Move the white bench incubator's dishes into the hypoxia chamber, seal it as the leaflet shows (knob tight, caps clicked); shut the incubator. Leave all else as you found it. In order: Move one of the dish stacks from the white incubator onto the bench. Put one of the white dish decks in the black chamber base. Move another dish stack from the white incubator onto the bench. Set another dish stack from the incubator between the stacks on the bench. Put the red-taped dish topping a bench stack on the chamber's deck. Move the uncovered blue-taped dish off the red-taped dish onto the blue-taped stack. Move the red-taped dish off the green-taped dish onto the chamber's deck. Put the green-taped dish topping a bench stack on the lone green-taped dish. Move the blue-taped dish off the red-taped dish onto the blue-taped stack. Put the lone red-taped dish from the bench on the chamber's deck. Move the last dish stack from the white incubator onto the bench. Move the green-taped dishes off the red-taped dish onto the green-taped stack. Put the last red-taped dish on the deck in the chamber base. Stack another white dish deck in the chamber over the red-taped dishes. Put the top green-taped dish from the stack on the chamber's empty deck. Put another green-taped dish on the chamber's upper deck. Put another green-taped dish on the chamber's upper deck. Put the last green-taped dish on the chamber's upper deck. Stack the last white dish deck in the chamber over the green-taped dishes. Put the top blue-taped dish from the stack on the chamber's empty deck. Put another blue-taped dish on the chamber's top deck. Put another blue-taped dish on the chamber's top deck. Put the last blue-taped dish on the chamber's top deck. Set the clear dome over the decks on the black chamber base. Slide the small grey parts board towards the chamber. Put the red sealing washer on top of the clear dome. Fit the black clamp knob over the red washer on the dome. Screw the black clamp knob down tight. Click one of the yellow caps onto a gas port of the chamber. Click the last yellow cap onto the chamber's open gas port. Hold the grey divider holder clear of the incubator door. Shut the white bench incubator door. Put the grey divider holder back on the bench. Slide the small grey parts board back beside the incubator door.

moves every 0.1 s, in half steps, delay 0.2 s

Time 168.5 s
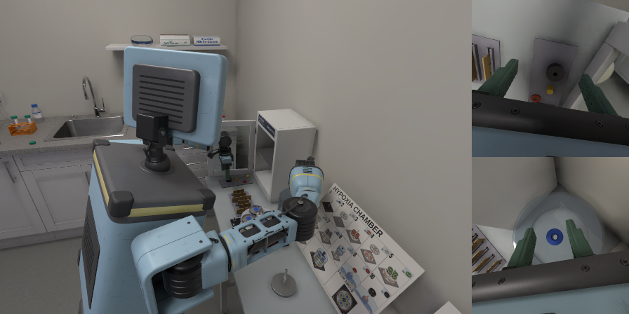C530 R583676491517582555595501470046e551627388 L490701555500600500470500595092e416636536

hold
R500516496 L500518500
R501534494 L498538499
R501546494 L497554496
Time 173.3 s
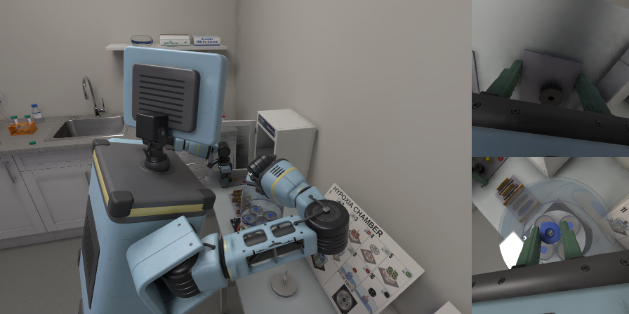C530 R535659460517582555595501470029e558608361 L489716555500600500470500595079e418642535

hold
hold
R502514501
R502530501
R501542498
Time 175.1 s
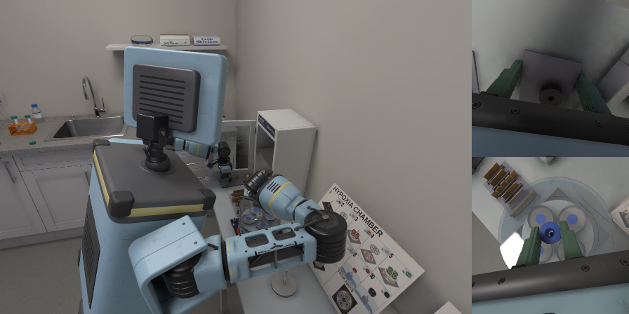C530 R535674460517582555595500470029e560617363 L489716555500600500470500595079e418642535

R500506500
R498508499
R498508499
R498508499
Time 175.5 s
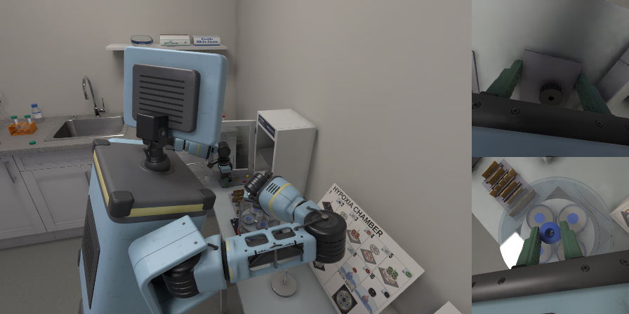C530 R535676460517582555595500470029e560618363 L489716555500600500470500595079e418642535

R500508500
R500508500
R501508498
R499508497
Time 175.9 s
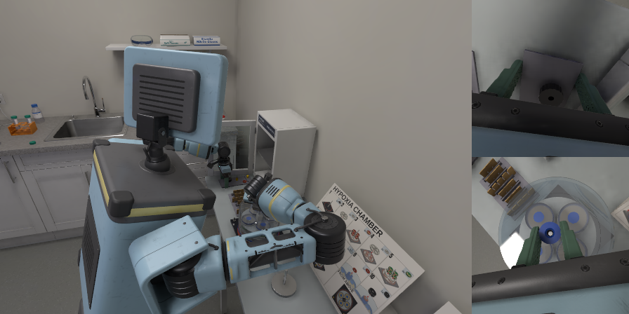C530 R535679460517582555595500470029e560619363 L489716555500600500470500595079e418642535

R498508499
R498508499
R500508500
R500508500
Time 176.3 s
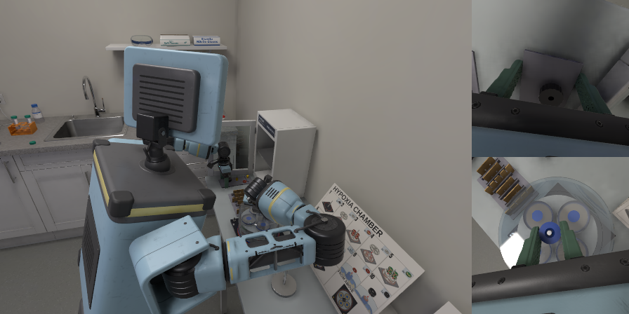C530 R535681460517582555595500470029e560621363 L489716555500600500470500595079e418642535

R500508500
R500508500
R500510500
R499512497
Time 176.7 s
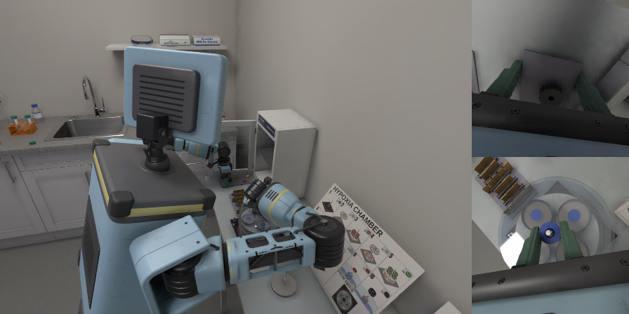C530 R535682461518582555595500470029e560622363 L489716555500600500470500595079e418642535

R500498500500500500500
R500498500499500502500
R500498500
hold
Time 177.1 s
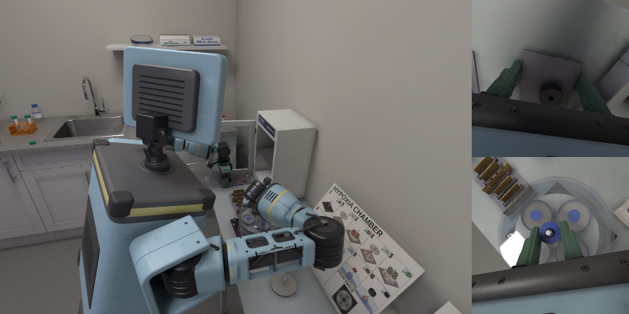C530 R535682461518581555595500470029e560623363 L489716555500600500470500595079e418642535

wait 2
R498498499499500502521 L488500492500498500500
R499498497 L477500483500494500500
R494486489 L467500476500492500500
R493470477 L463500471500490500500
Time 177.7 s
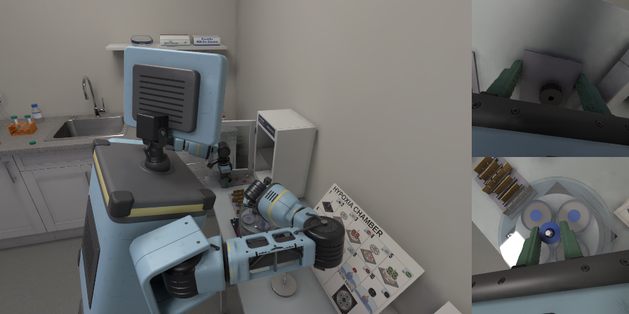C530 R535682460517582555595500470041e560622363 L487716554500600500469500595079e415641535

R496452461 L460500468500488500500
R503446446 L460500463500484500500
R518450433e503464422 L464500459499480502500
R535460421e500474405 L469500459499476502500
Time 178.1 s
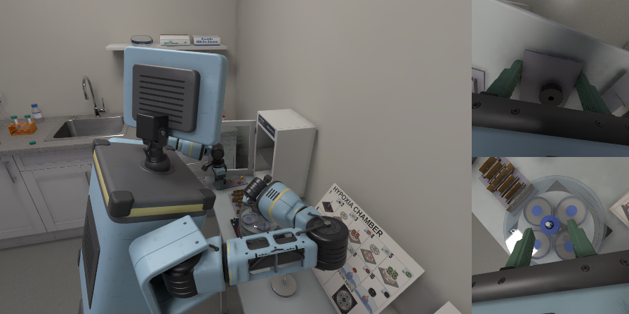C530 R534673453517582555595500470050e561618355 L478716547500600500459500591079e406640535

R544464417500498500500e495484394 L473500459497474501500
R546468416e487490390 L478500459497474501500
R545464417e479490390 L483500461497472501500
R546466416 L488500464499472502500
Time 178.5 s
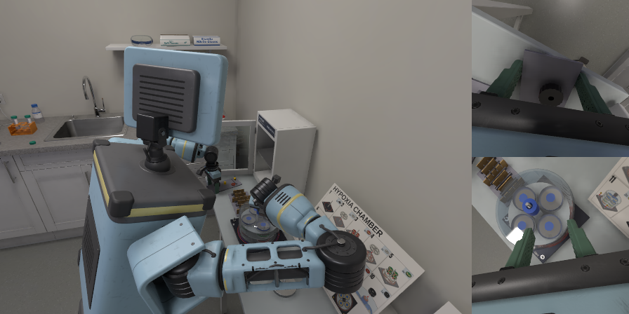C530 R543665435517582555595500470050e560613333 L473716538500600500443500582079e399639535

R546468416 L493500463499472502500
R548468417 L497500463497472501500
R546466416 L500500467497472501500
R546466416 L502500468497472501500
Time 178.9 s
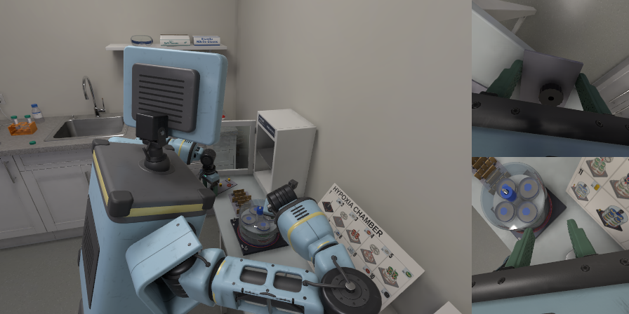C530 R551659419517582555596500470050e553614310 L471716531500600501428500570079e398639534

R548466417500500500500 L505500467497472501500
R547466418 L508500468497472501500
R544468421 L510500469497472501500
R540470428 L508502468497472501500
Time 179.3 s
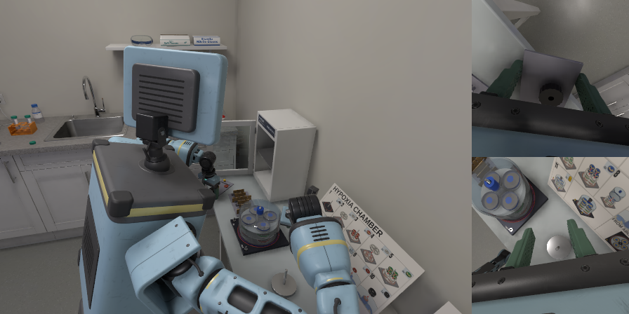C530 R561651400517582555596501471050e542618293 L472716524500600501415500553079e399641534

R530478446501498498500 L509502467497472501500e517502501
R520486463 L513500468497472501500
R511492481 L514500469497472501500
L514500469498472499500
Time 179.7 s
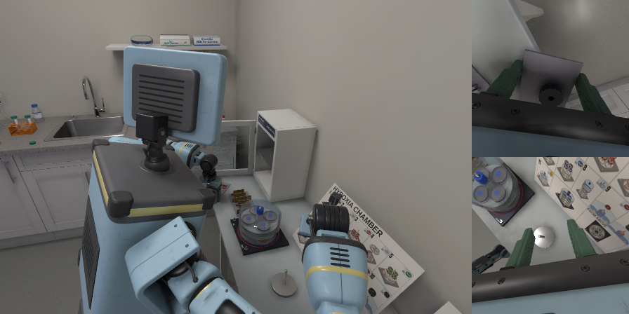C530 R568646386516581556596500472050e535620285 L474716517500600500406500534079e403642534

L515500467498472499500
L518500466497472501500
L520500467497472501500
L521500465497472501500
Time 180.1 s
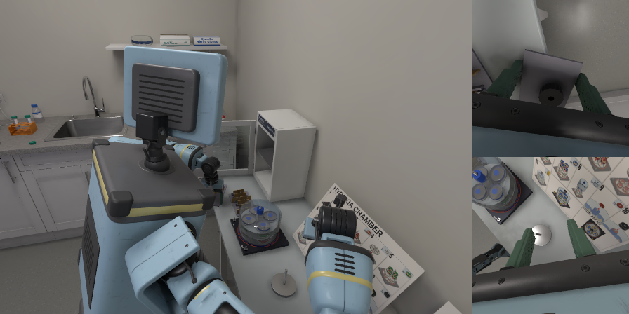C530 R569645385516581556596500471050e535620285 L478716510500600500401500510079e408644534

L522500462497472501500
L524500458497474501500
L524500454498476499500
L523500451500480500500e542512495
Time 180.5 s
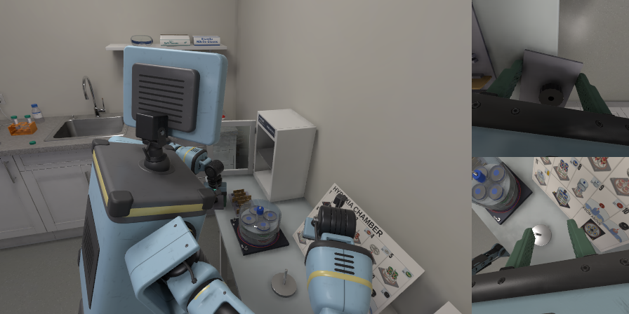C530 R569645385517581556596500471050e535620285 L483716502500600500401500489079e415648533

L520500452499486502500
L520498452497490501500
L519498456498490499500
L515500458498492499500
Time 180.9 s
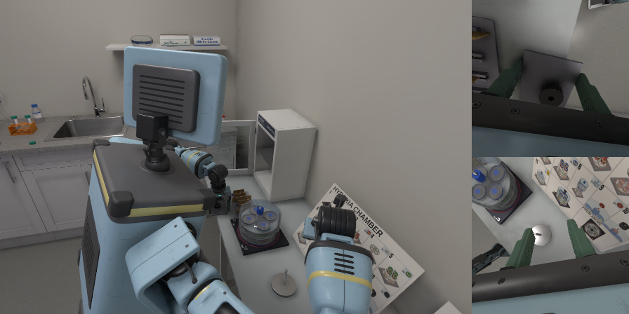C530 R569645385517581556596500471050e535621285 L487716493499600500402500478079e424651532

L511500468
L508500477497498501500
L505500489
hold
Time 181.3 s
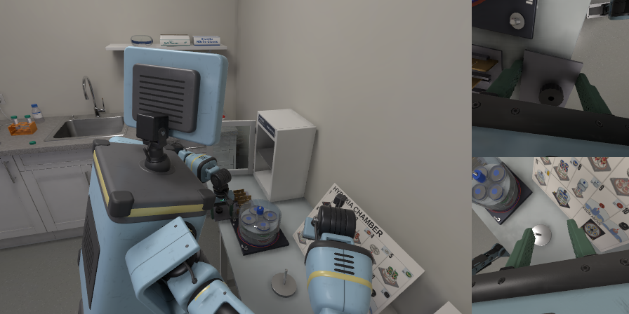C530 R569645385517581556596500471050e535621285 L490716485500600500404500474079e429653530

hold
L501502498500498500510
hold
L500500500
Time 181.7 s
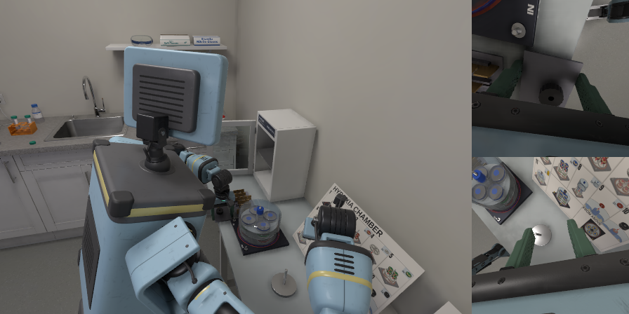C530 R569645385517581556596500471050e535621285 L491716484500600500404500472088e430653530

hold
L499496502498500499493
L500480500495498497500
L499460502488494497486
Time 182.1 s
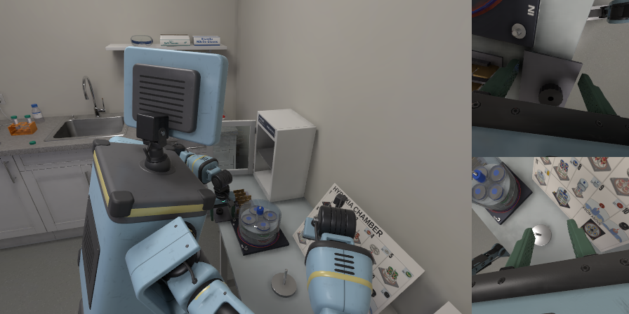C530 R569645385517581556596500471050e535621285 L491716484500600500404500472089e430653530

L499450515481488493500
L498456532476484491486
L498474561474484490500e423470517
L497490587472482489486
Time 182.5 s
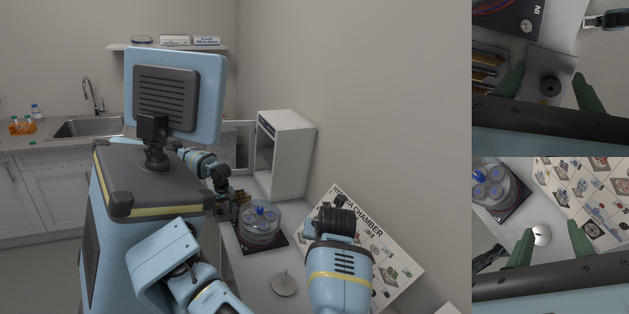C530 R569645385517581556596500471050e535621285 L491707486504599490406500466063e422649533

L497500596471482486500
L496508589473484487493
L497510567481486489500
L497514543486490491500
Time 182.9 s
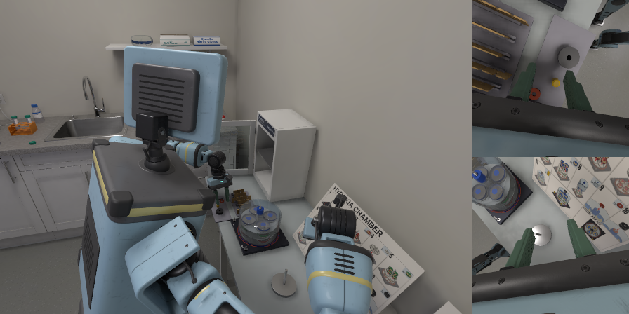C530 R569645385516581556596500471050e535621285 L490706506517593468412500453036e406645534

L500510520493494497500
hold
L500500500500500500500
hold
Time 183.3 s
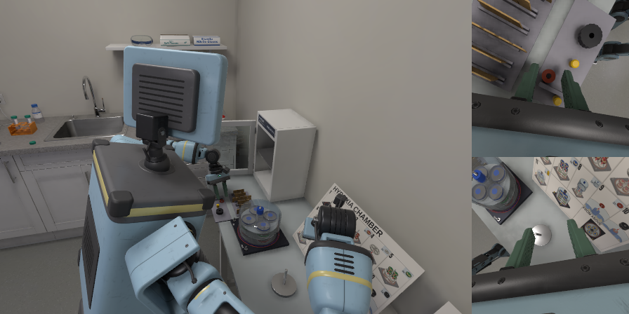C530 R569645385517581556596500471050e535621285 L489708512521591464414500448036e402645534

L500500500
hold
L500504500
L498508499
L497512501
L497510501
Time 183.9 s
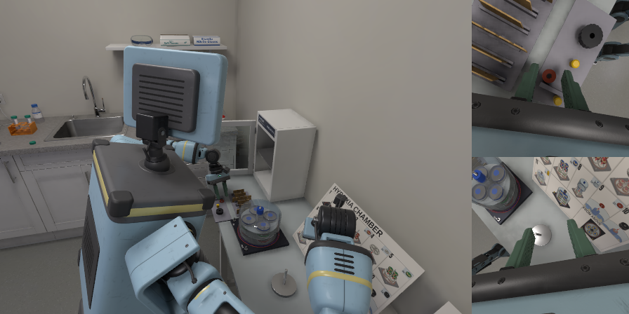C530 R569645385517581556596500471050e535621285 L489708512521591463414500449036e402645534

L497510501
L497510501
L500510500
L500510500
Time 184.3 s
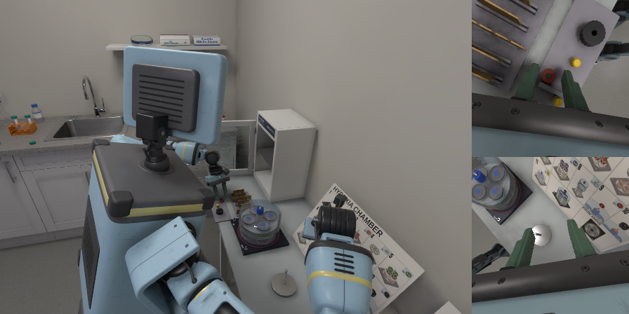C530 R569645385517581556596500471050e535621285 L489711512521591463414500449036e402646533

L500510500
L500510500
L500510500
L500510500
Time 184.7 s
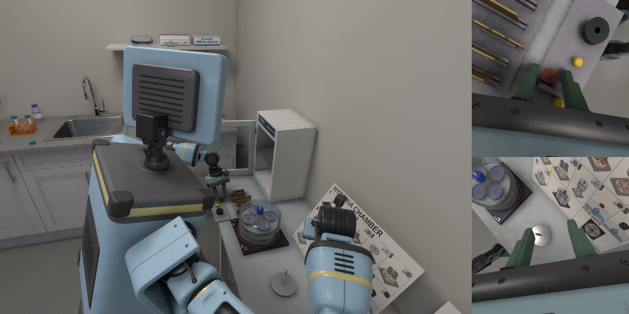C530 R569645385517581556596500471050e535621285 L489713512521591463414500449036e402647533

L500510500
L500500500
hold
hold
